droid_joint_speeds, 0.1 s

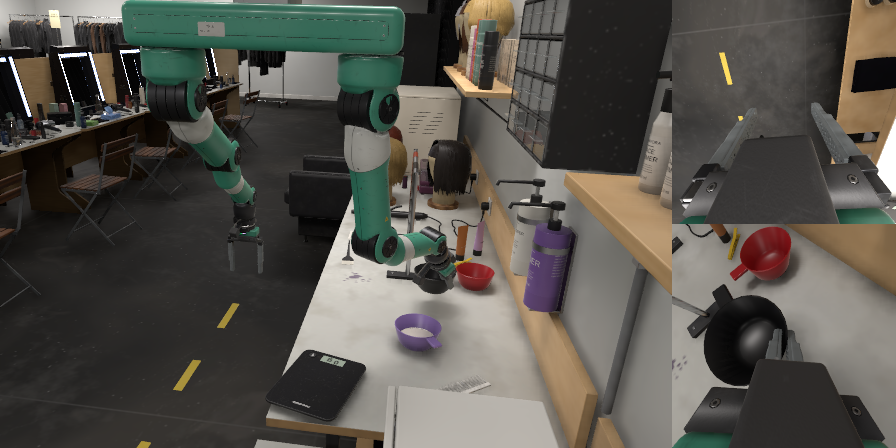R joints 36 2 81 9 -43 10, 364 -432 96, 58 -29 -76, -68 -68 -26, 6. L joints 0 48 7 0 -55 0, 421 198 59, 0 0 -100, 0 -100 0, 80. Torso joints 508. Base. Camera -1053 -285 782, 93 13 -35, 14 -99 3

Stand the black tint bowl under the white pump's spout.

[-0.02, -0.02, 0.01, -0.01, 0.01, 0.02, 0.99, 0.02, 0.03, -0.08, -0.01, 0.04, -0.01, 0.00, 0.000, 0.070, -0.086, 0.00]
